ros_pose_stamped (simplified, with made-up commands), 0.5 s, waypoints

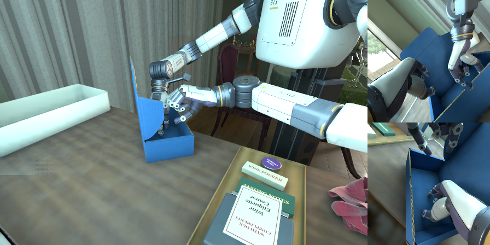R 522 -22 747, -13 6 -99, 52 86 -2, 22, tips 14 22 125, 15 74 125, 7 44 74, -10 40 66, -21 39 60. L 516 79 856, 66 -11 -74, -68 31 -66, 20, tips 15 -23 124, 15 -72 125, 6 -43 74, -10 -40 66, -21 -39 60. Camera 632 576 1099, -26 -84 -47, -96 29 2
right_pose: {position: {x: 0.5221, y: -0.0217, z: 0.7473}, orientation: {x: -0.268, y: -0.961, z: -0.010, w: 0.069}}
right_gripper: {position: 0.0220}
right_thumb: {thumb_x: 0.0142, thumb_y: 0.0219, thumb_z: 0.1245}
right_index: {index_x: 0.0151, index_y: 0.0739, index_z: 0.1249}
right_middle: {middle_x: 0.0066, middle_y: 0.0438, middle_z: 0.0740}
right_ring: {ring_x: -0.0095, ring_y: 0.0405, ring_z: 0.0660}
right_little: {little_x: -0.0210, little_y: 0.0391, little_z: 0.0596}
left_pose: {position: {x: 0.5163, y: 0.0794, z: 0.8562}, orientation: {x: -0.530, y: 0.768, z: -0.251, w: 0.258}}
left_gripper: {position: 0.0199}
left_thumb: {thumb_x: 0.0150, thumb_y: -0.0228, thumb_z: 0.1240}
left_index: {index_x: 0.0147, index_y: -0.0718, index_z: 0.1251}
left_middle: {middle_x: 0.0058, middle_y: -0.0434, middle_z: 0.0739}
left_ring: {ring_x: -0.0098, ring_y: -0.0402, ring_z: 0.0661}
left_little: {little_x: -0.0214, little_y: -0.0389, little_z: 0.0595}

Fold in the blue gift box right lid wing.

right_pose: {position: {x: 0.5237, y: -0.0269, z: 0.8153}, orientation: {x: -0.359, y: -0.931, z: -0.025, w: 0.065}}
right_gripper: {position: 0.0207}
right_thumb: {thumb_x: 0.0150, thumb_y: 0.0222, thumb_z: 0.1247}
right_index: {index_x: 0.0152, index_y: 0.0725, index_z: 0.1255}
right_middle: {middle_x: 0.0066, middle_y: 0.0439, middle_z: 0.0741}
right_ring: {ring_x: -0.0096, ring_y: 0.0405, ring_z: 0.0662}
right_little: {little_x: -0.0210, little_y: 0.0387, little_z: 0.0597}
left_pose: {position: {x: 0.5184, y: 0.0736, z: 0.8647}, orientation: {x: -0.502, y: 0.803, z: -0.237, w: 0.219}}
left_gripper: {position: 0.0248}
left_thumb: {thumb_x: 0.0149, thumb_y: -0.0188, thumb_z: 0.1240}
left_index: {index_x: 0.0147, index_y: -0.0738, index_z: 0.1251}
left_middle: {middle_x: 0.0057, middle_y: -0.0435, middle_z: 0.0739}
left_ring: {ring_x: -0.0098, ring_y: -0.0403, ring_z: 0.0655}
left_little: {little_x: -0.0212, little_y: -0.0390, little_z: 0.0596}
